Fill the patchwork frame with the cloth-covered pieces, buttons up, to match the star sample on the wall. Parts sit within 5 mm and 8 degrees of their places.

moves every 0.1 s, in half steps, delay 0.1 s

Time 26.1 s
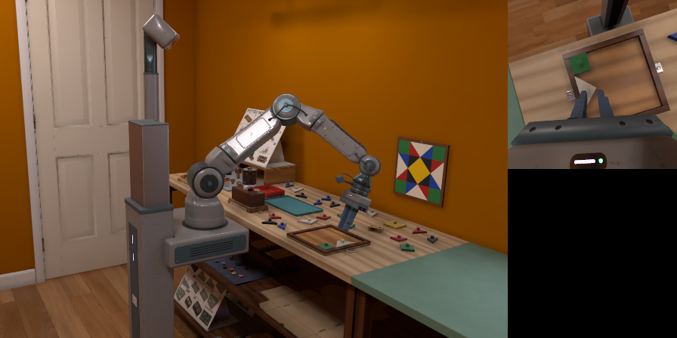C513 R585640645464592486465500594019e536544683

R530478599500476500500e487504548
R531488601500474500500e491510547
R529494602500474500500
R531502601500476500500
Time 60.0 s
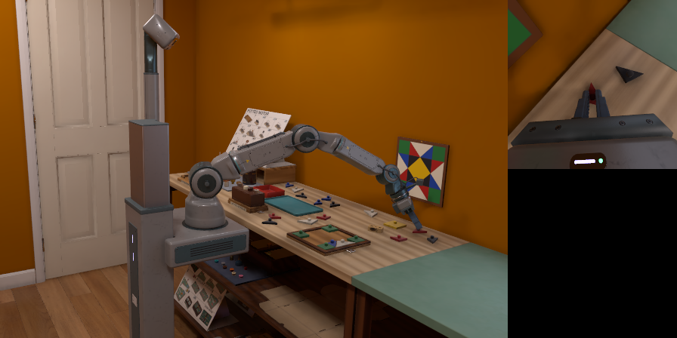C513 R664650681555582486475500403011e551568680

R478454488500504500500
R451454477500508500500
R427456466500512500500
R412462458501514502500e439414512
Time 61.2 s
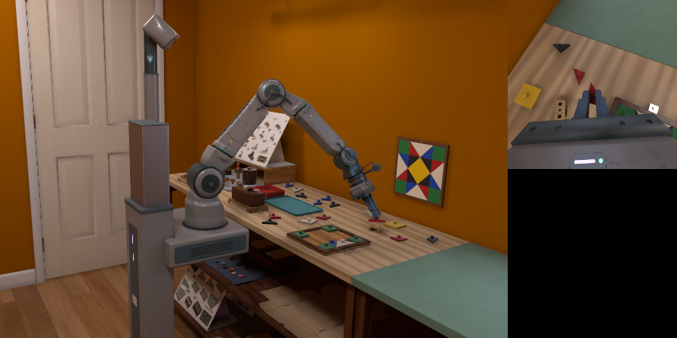C513 R613634656549582471448500414011e518529686

R402510453499516502500
R409518455499514502500
R419528460500514500500
R444536473
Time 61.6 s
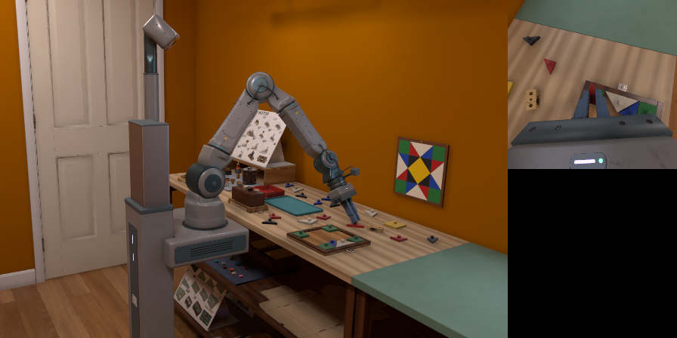C513 R595636648545583466440500420011e511525688

R469542487498504501500
R488536493
R498524499
R500512500
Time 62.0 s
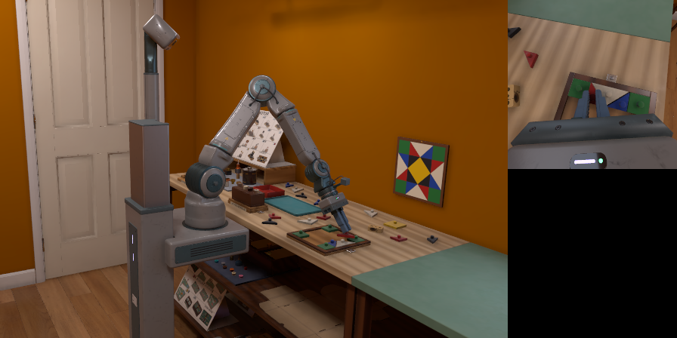C513 R589645645544582464438500422011e514529695

hold
hold
hold
hold
R500504500
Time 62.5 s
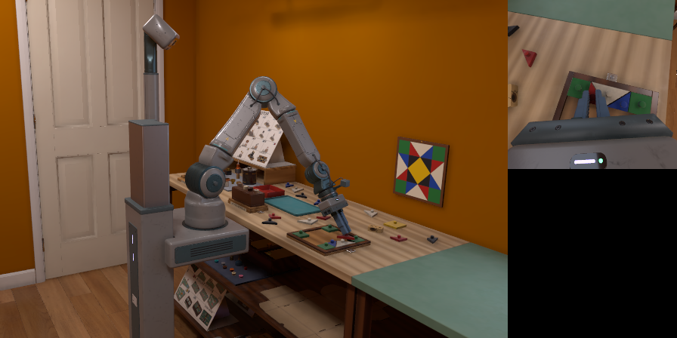C513 R589645646544582465438500422011e514529695

R498508501
R498512501
R500512500
R502510499
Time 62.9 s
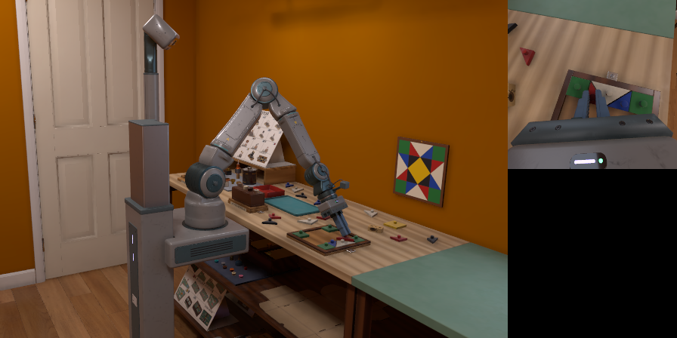C513 R589647646544582464438500422011e516531696

R503506497
R505504496
R505504496
R501506498
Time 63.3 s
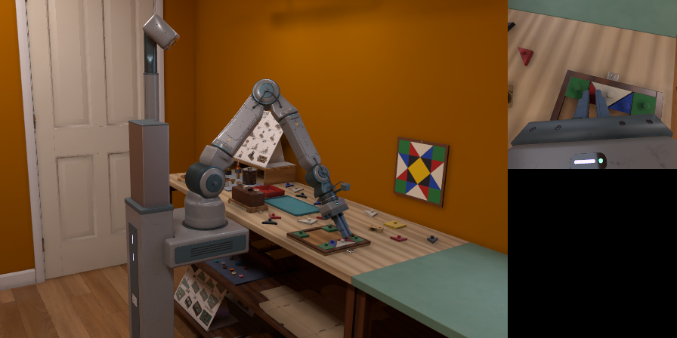C513 R590648645544582465438500422011e517532696

R500506500
R500504500
hold
hold
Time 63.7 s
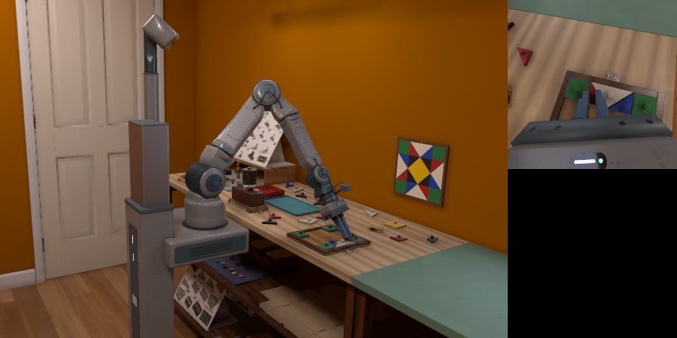C513 R590649645545582465438500422011e517532697

R500504500501500502510
R500504500501500502508
hold
hold
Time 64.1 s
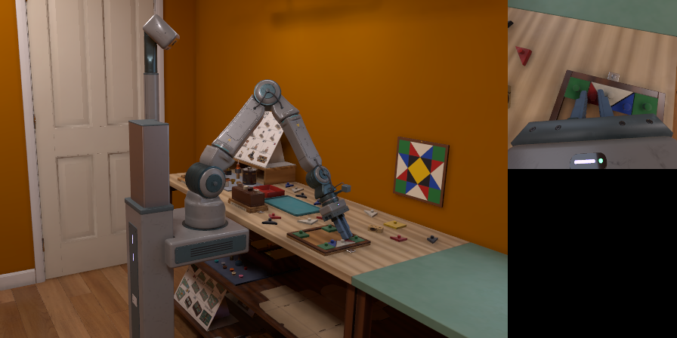C513 R590649645544583465438500422019e518532696

R498494501
R500484500
R502472506
R507462515500498500500
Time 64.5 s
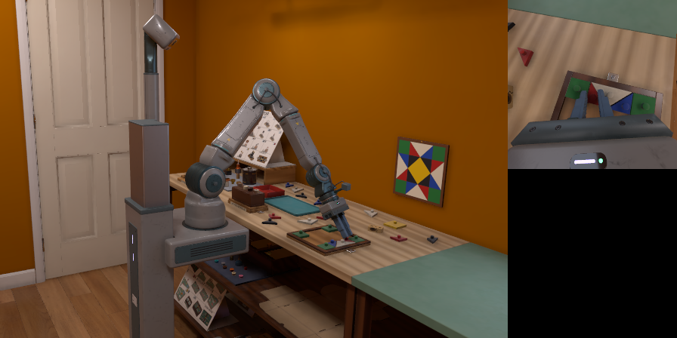C513 R590647645544583465438500422019e517531695

R517458537
R529462562500496500500
R539470586500494500509e482498524
R544476597500492500500
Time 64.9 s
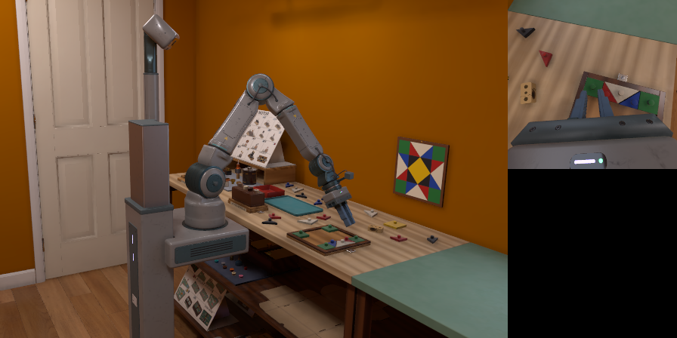C513 R594639655545583466440500420022e511527694

R545484599500492500500
R545488599500492500500
R545492601500492500500
R544494604499492498500
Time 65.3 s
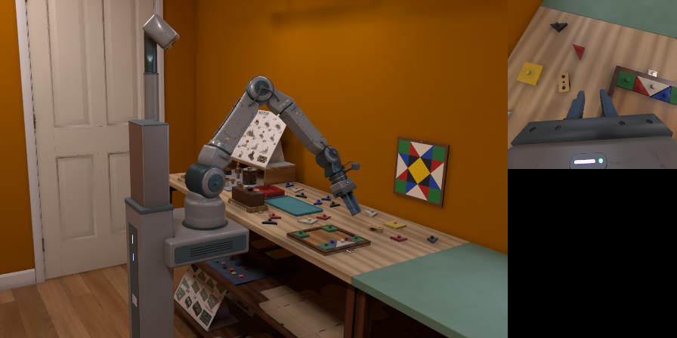C513 R604636676546583468444499417028e510529700

R543498600499492498500
R545498601502492499500
R545502601502492499500e521534533
R545504599500490500500e522540537
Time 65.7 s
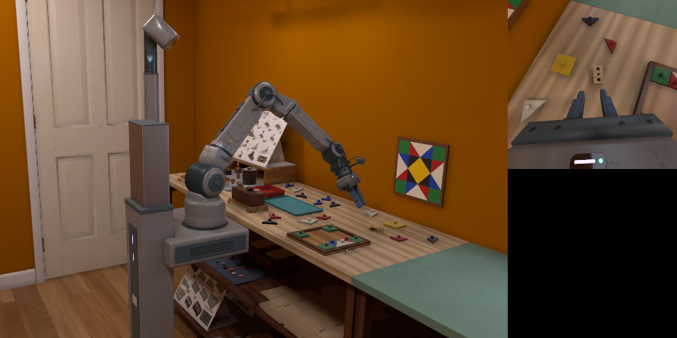C513 R615635700549583472450500414028e514536708

R544508602500490500500
R545508599500492500500
R544514597500492500500
R543518593502492499500
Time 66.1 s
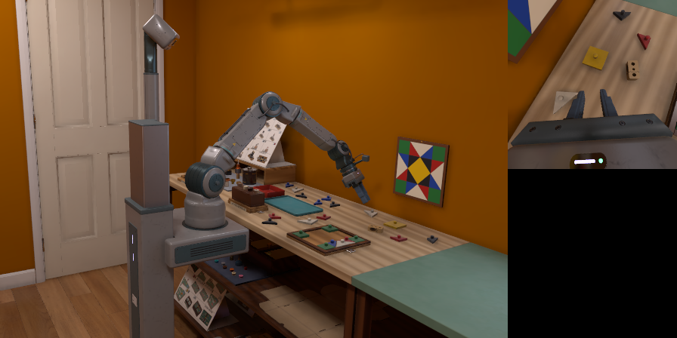C513 R624637721550583474455499411028e521547715

R537524581502494499500
R529528562
R517530541499498498500
R508526520
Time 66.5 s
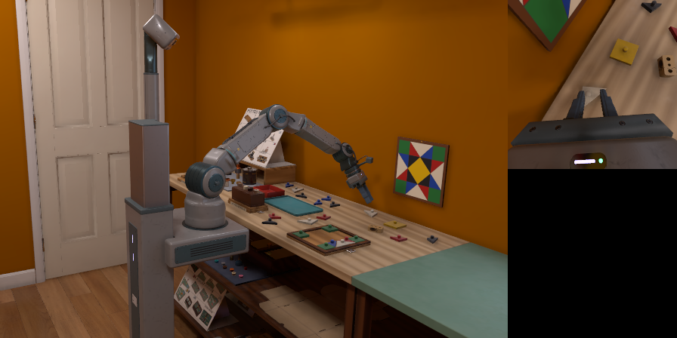C513 R631643735551583476458499409028e526558720

R502516506
R500506500502498499500
hold
hold
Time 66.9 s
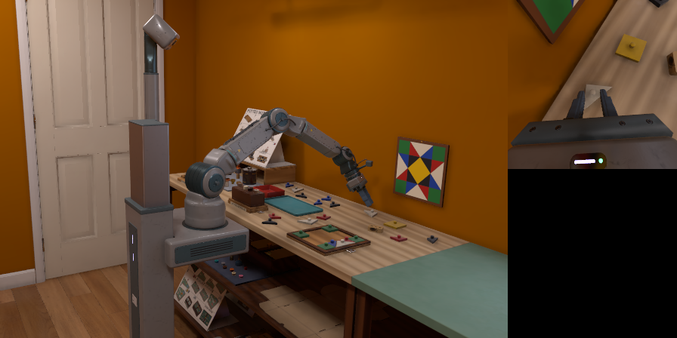C513 R631645736551582477459500409028e527559721

hold
R506510498
R509518495
R512524492
R512524492
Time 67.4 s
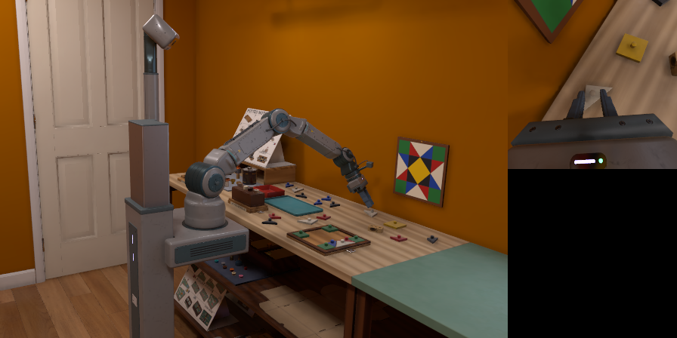C513 R632647735551583477459500409028e528561721

R508518493
R505510496
R502504499
R502502499
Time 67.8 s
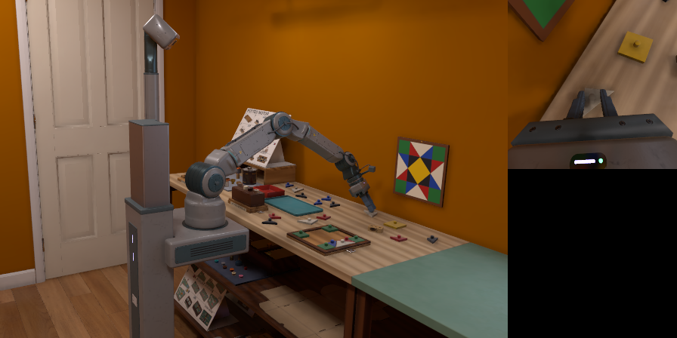C513 R634651734552582477459500409028e530563720

hold
R500500500500500500472
hold
hold
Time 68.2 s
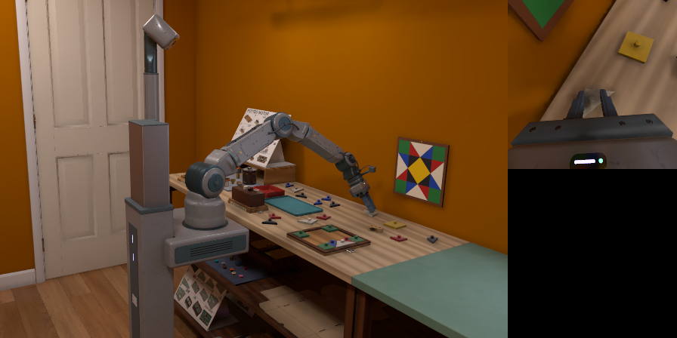C513 R634651734552582477459500409013e530563721

hold
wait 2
R500488500
R499476498
R490462488500504500500
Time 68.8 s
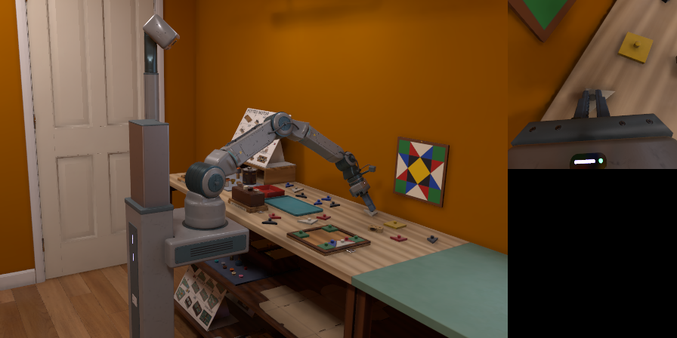C513 R634649734552582477459500409011e530563720

R478456475500510500500
R457454457500520500500e461452502
R440458439498530501500
R430466429498538501500
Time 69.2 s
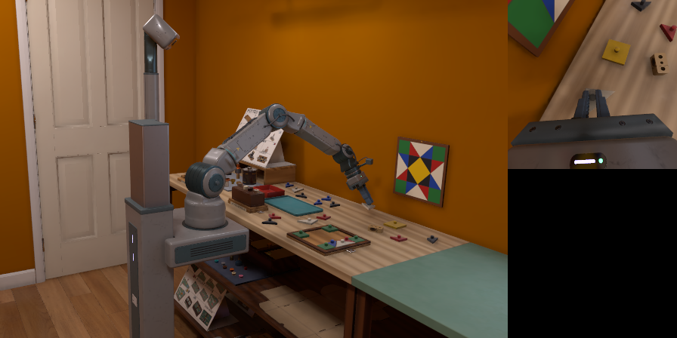C513 R626640726548582470447500415011e522552720

R427474424498540501500
R424482423500540500500
R422484421500540500500
R422488421499542502500
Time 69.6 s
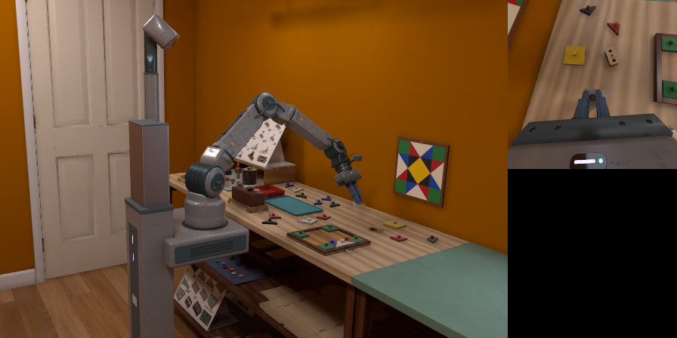C513 R612636712540582460427501431011e515545719

R422492423499542502500e466474498
R422494423498540501500e468476497
R422496421498540501500e471476494
R422498421500540500500e476478491
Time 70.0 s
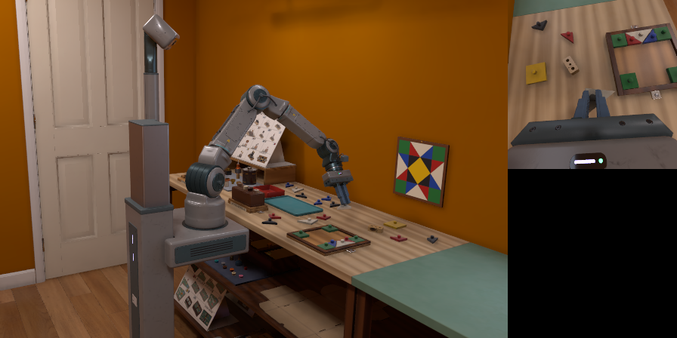C513 R593634694524582449409500459011e506537718

R422502423501540502500
R421506426499540502500
R421510426498540501500
R424516429500538500500
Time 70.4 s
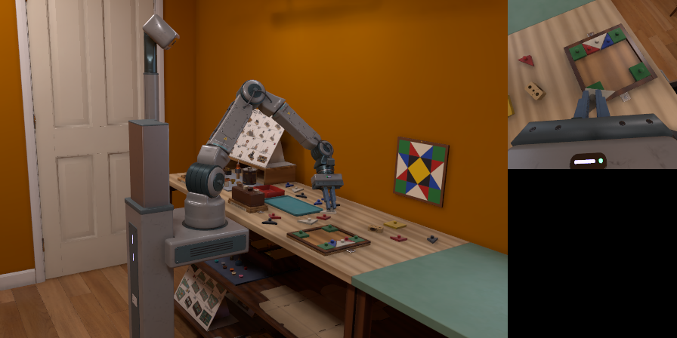C513 R578635680510583444401500483011e503534715

R430522436500532500500
R452534452500522500500e507508504
R471542473
R488536487499504502500
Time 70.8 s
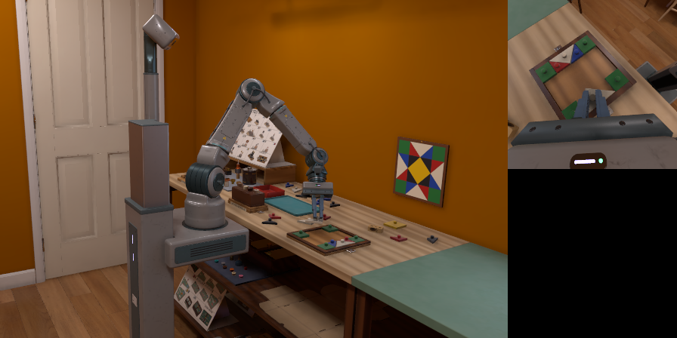C513 R565642668499583444400500503011e503534715

R496524495
R500512500500500500500
R501506502
hold
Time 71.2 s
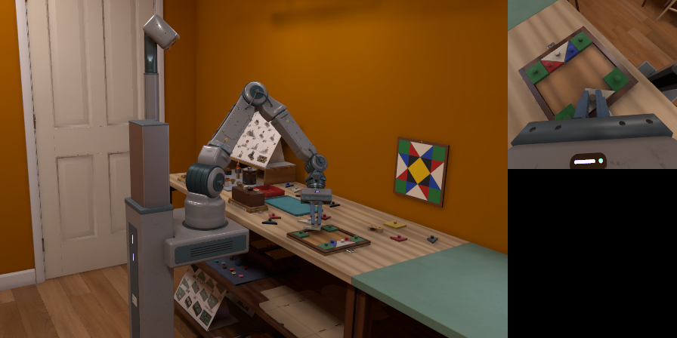C513 R565645667498582443400500504011e505535716

hold
hold
hold
R500504500
R498506501
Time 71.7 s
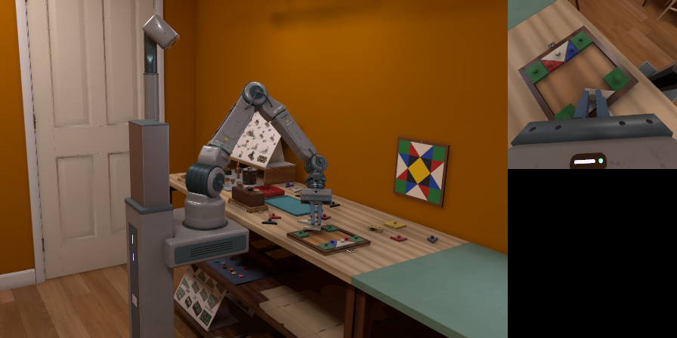C513 R565646667498582443400500504011e505536716

R498510501
R500512500
R500510500
R499506502
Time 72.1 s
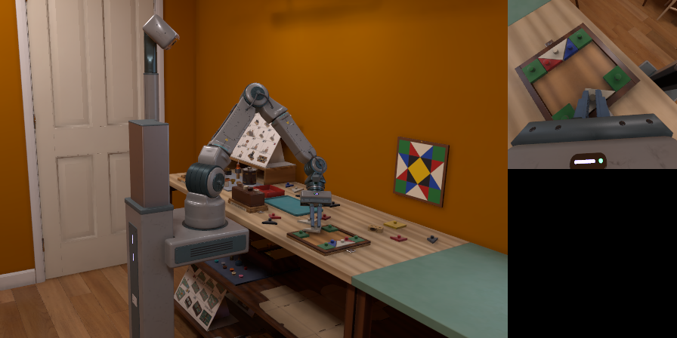C513 R565648667498582443400500504011e506537717

R499504502
R499504502
R501506502
R498506501
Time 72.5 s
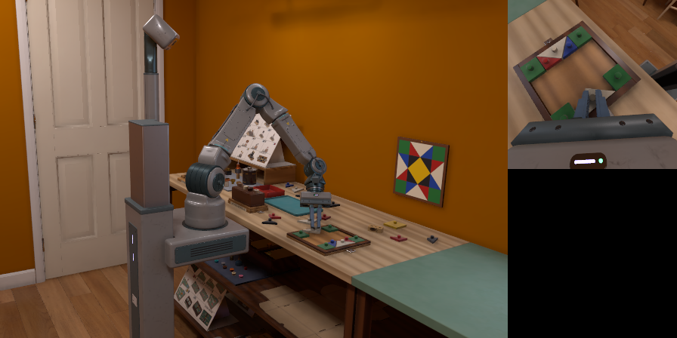C513 R565649668498582443400500504011e506537717

hold
hold
hold
R500502500500498500510
R500502500500498500508
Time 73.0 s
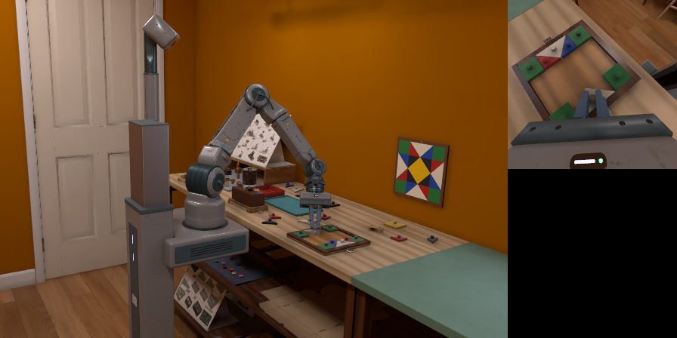C513 R564649668498582443400500504011e506538717

R500500500500500500500
hold
hold
R500488500
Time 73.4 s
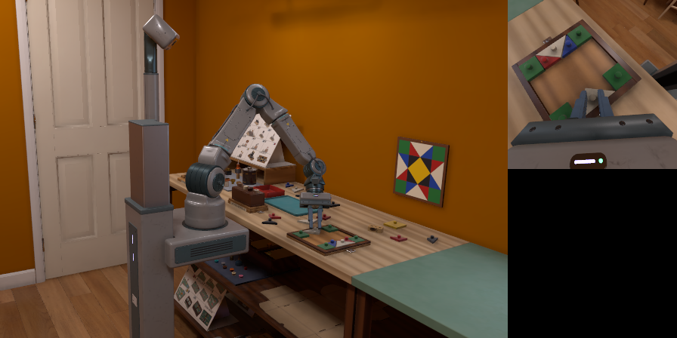C513 R564649668498582443400500503019e506538717

R501476502
R502464512
R505458530
R510460560502498501500
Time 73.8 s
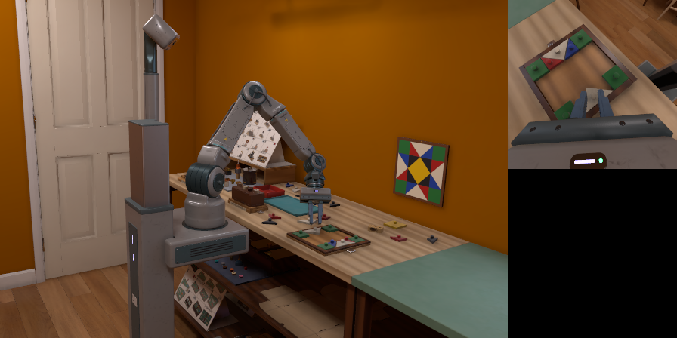C513 R565643671498583444400500503019e503534716

R514466588504496501508
R518474605506494500500e479502519
R517482612506494500500
R518488614506494500500
